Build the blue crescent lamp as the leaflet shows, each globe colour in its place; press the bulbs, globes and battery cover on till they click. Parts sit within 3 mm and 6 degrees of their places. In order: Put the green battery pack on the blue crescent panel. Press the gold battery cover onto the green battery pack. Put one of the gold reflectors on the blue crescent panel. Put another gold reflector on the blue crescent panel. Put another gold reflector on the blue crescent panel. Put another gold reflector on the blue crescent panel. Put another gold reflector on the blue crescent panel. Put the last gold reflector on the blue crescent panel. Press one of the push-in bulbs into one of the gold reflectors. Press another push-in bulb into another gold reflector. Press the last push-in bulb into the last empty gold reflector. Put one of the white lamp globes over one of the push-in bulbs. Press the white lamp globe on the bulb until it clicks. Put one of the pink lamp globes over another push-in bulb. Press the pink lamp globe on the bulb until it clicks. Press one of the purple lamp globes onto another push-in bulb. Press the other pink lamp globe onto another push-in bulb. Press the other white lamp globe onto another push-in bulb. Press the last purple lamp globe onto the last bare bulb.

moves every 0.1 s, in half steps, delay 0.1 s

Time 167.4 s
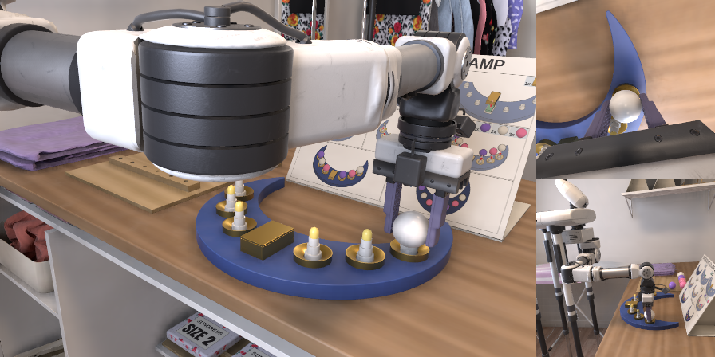C520 R545573392498600502578503437048e489514320

hold
R500500500500500500512
hold
hold
hold
hold
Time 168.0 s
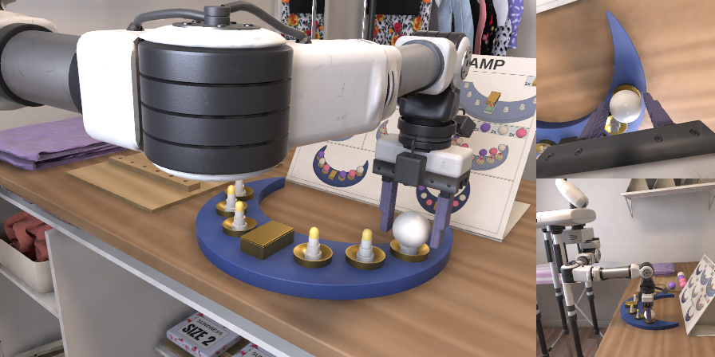C520 R545573392498600502578503437060e489514320

hold
R499478502
R496456505
R487438524
R477434546
R466452574
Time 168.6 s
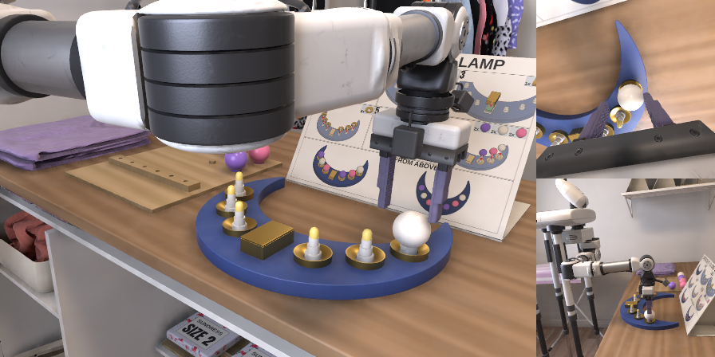C520 R543563395499600502578502437060e490510321

R456476592
R452494601
R452498601498502499500
R449500602
R449500602
